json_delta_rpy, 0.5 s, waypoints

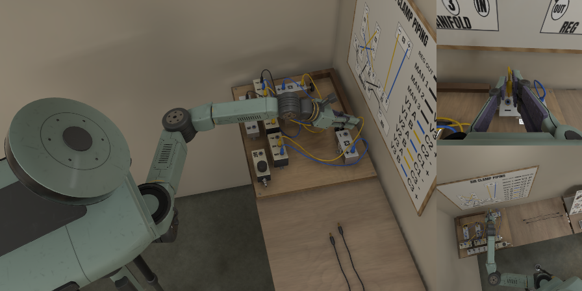R 948 71 136, 80 -29 -52, -32 -95 3, 11. Base. Camera 244 -646 1326, 19 58 -80, 88 -45 -12

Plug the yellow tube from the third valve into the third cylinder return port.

{"arm": {"position": {"x": -2.1, "y": 0.7, "z": -14.9}, "rotation": {"roll": 0.0, "pitch": 0.1, "yaw": 0.1}, "grip": 0.00}, "base": {"forward": -0.1, "left": 0.2, "turn_left": 0.0}}
